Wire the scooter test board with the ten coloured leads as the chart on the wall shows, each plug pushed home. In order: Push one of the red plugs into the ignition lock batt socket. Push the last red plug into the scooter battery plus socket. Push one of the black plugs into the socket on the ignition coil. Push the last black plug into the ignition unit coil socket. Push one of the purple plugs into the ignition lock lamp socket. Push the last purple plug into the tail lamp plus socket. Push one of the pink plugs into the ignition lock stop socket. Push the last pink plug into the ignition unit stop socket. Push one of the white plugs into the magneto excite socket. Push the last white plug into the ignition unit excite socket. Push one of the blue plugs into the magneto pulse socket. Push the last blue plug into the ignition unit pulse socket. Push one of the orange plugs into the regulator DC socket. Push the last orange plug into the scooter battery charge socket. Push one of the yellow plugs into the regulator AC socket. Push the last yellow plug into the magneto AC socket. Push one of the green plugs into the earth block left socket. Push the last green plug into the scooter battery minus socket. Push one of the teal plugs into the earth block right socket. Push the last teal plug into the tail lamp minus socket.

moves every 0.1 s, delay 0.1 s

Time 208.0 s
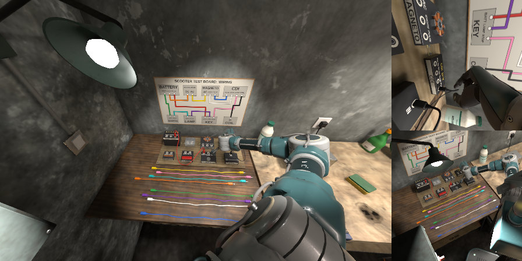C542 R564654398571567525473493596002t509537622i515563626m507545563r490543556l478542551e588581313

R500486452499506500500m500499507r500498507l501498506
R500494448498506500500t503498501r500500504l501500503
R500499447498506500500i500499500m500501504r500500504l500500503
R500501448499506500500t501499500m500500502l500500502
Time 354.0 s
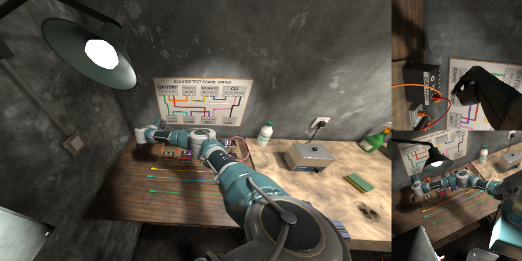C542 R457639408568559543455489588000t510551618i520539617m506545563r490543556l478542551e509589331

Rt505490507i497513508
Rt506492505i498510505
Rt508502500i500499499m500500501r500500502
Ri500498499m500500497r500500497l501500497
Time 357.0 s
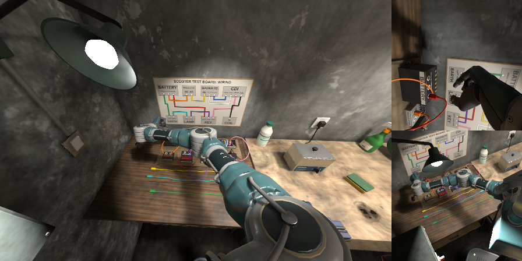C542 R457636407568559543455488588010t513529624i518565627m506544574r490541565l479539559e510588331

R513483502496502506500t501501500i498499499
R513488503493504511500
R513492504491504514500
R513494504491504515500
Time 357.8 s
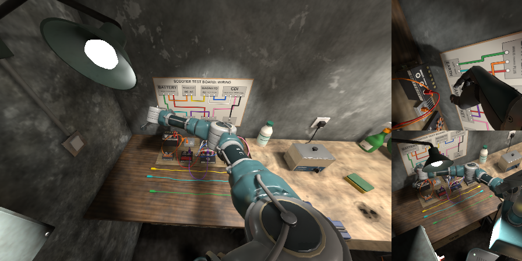C542 R468630411544587521468493595008t514530625i515564626m506544574r491540566l479539560e528585336

R514501503492504516500
R513502504493504516500e520499500
R513505503494503516500
R512506503494503517500
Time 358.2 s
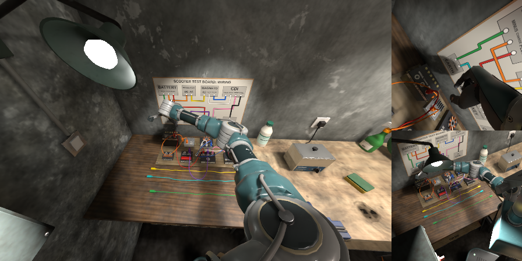C542 R473632413522597510475496597008t515531625i515564626m506544574r491540566l479539560e537585335

R511509501494503517500
R510510501494504517500
R508510501495504517500
R507511501495503517500
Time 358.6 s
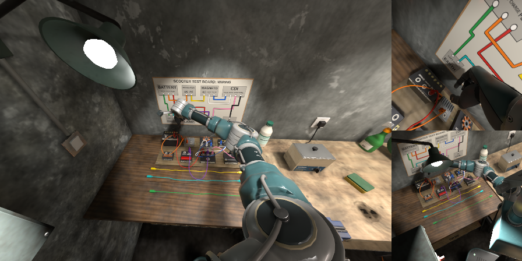C542 R476636413497600501481499598008t515531625i515564626m506544574r491540566l479539560e545588333

R506513500496502515500
R505515500498502512500
R503512499499502507500
hold
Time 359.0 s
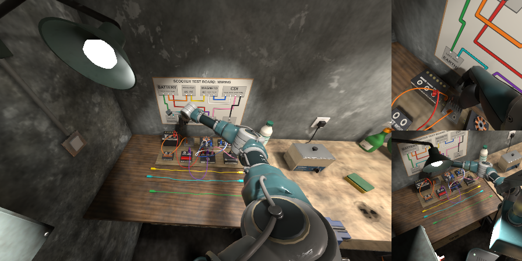C542 R477642414480598497484500599008t515531625i515564626m506544574r491540566l479539560e550591331

R500500498500500501500
hold
Ri500499500
R503504499500501501500t500498500i500501500
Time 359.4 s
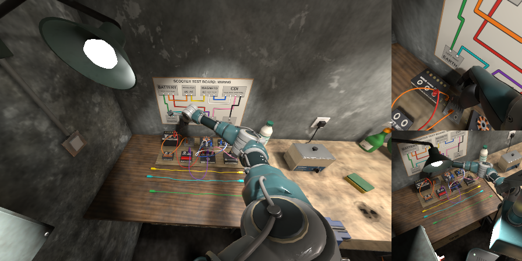C542 R477643414479598496484500599008t515531625i515564626m506544574r491540566l479539560e550592331

R507514500500504503500
R510523501500506506500
R511528501500507507500
R508528500500507507500
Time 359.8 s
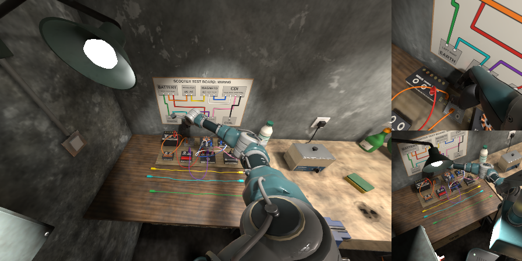C542 R480650415473596498490500600010t514529625i515565626m506544574r491540566l479539560e551594329

R503526499500507507500
R499522498500506506500
R498518498500504504500e493506498
R498511498500503502500
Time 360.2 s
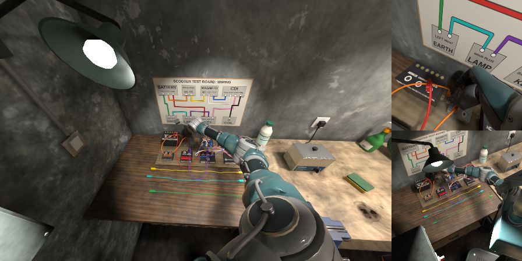C542 R481662415464593500500500600011t514529625i515565626m506544574r491540566l479539560e551600326

R499503498500501501500
R500500498
hold
hold
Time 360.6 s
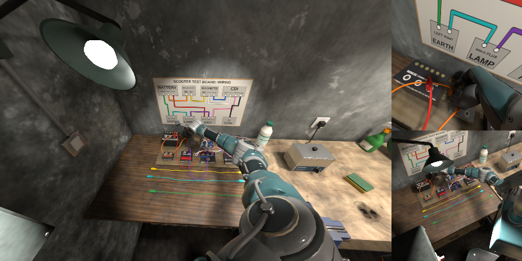C542 R481663415463593500501500600011t514529625i515565626m506544574r491540566l479539560e550600326

R499499498
R498503498500499500500
R498506498500497500500
R497508498500496500500
R497508499501496500500
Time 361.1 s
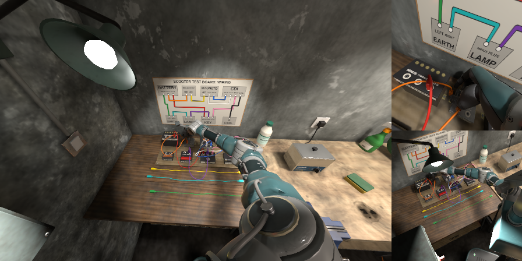C542 R480665415463593499498500600011t514529625i515565626m506544574r491540566l479539560e549601326

R497509499501496500500
R497508498500497500500
Rt501501500
hold
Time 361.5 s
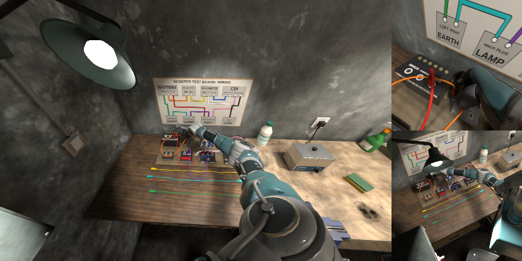C542 R479669415463593497493500600011t515528625i515565626m506544574r491540566l479539560e546602327

hold
hold
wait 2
R500500497t500500499
hold
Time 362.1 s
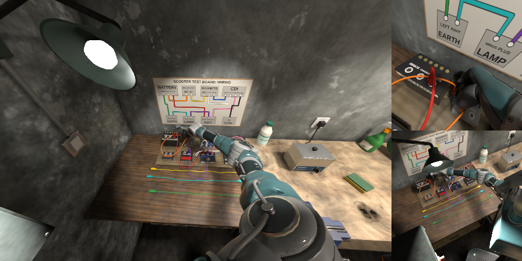C542 R479669415463593497493500600010t515529624i515565626m506544574r491540566l479539560e546602326

hold
Rt499500500
hold
R499498498t500503501i501494500
R499498499
R498499499t500504500i500494499
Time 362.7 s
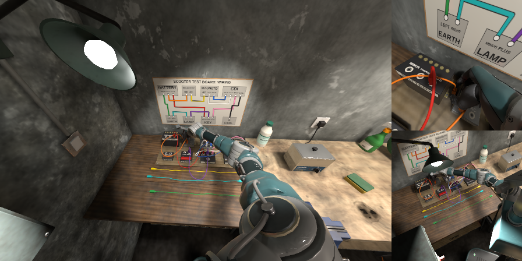C542 R479669415463593497493500600006t515531625i516560626m506544574r491540566l479539560e546602326

Rt500505500i500494500
Rt500505500i500495500
Rt500505498i501495498r500501499
Rt502517494i503484493m500500497r500500498l500500498
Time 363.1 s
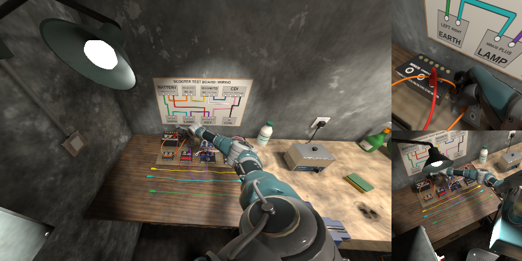C542 R478669415463593497493500600002t515534625i516557626m506544574r491540566l479539560e546602326

Rt503527488i505474486r500500497l501500497
R500494498t504529487i506472485m500500497r500500497
R500487498t503530486i505472485m500500497r500500497l501501497
R500476499m500500497r500500497
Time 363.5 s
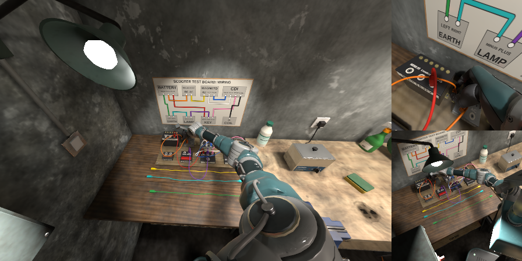C542 R478667415463593497493500600000t515535624i516556625m506544570r491540563l479539556e547601327

R500466499m500500497r500500497l500500498
R499459499t504529487m500500497r499500497l500500498
R499457500
R498460499500499500500t505529487m500500497r500501497l500501498
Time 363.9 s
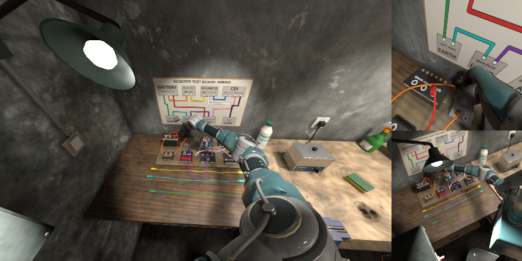C542 R478654416463593498493500600000t514536624i517556625m506544567r490540559l479540554e550598328

R497466499
R498476499m500500497l500501498
R499489498
Rm500501498r499501499l500501499
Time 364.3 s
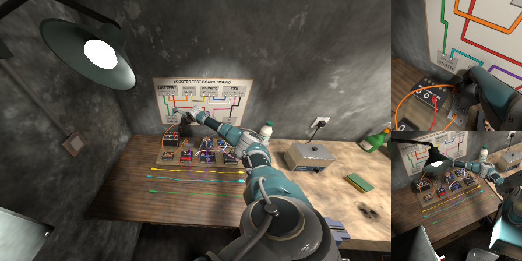C542 R477641416463593497493500600000t514536624i517556625m507544563r491541557l478541551e553593329

hold
R500499498
Rr500502499
hold
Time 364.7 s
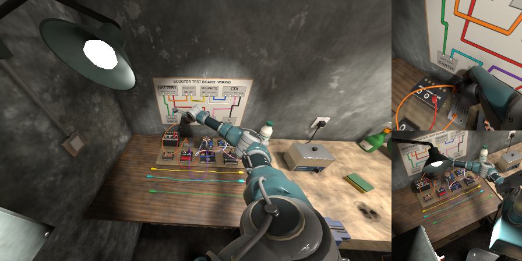C542 R477641416463593497493500600000t514536624i517556625m507545562r490542556l478542551e553593329

R500497498
R497490498500498501500e499494503
R493481498499496503500
R485474498498494504500
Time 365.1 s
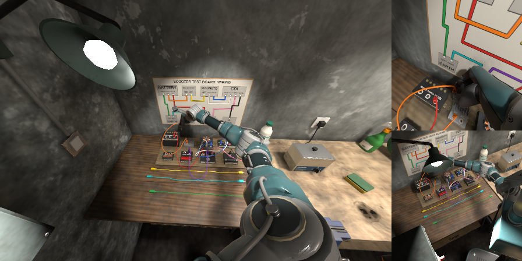C542 R476639416462592496491500600000t514536624i517556625m507545562r490543556l478542551e553592330

R477472497497493504500
R465482496497491505500t506529486
R460497496497491506500
R468517497497491505500
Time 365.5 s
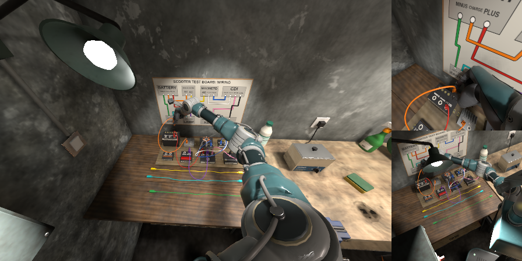C542 R462631415456588486478504597000t515536624i517556625m507545562r490543556l478542551e543590333

R482530498497492504500
R492533498
R496527498
R498515497
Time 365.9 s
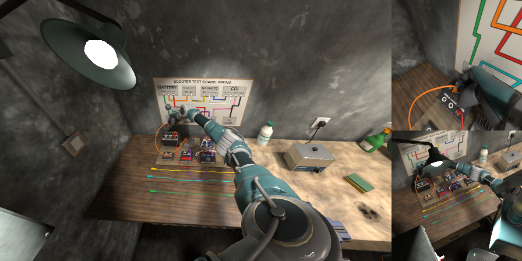C542 R457643415454586480470506595000t515536624i517556625m507545562r490543556l478542551e534594332

hold
hold
hold
hold
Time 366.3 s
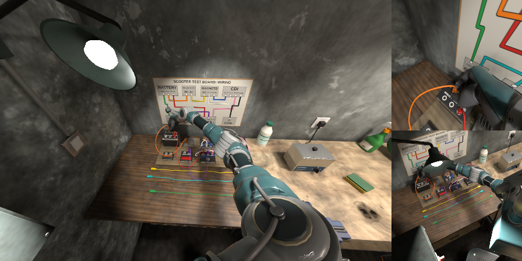C542 R457645415453586481471506595000t515536624i517556625m507545562r490543556l478542551e534595332

hold
R500498499
hold
R500498498
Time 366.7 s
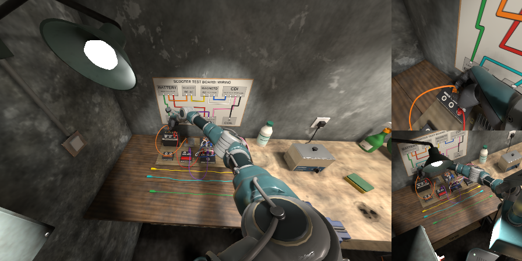C542 R457645415454586481471506595000t515536624i517556625m507545562r490543556l478542551e533595332

hold
hold
R503500490503500500500
R505501482505500500500
R506503482506500499500
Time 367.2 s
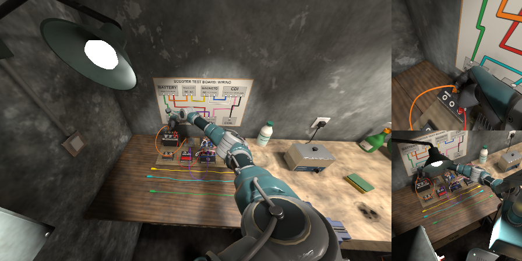C542 R458645412454587484471502596000t515536624i517556625m507545562r490543556l478542551e540597330

R504503486506500499500
R501505492
R499506496
R499506499
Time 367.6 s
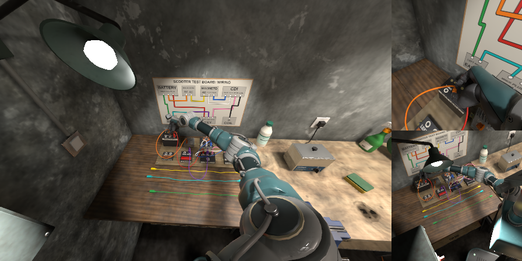C542 R459647409454588488471497596000t515536624i517556625m507545562r490543556l478542551e544599329

R500506498
R501505498
R500503498
hold
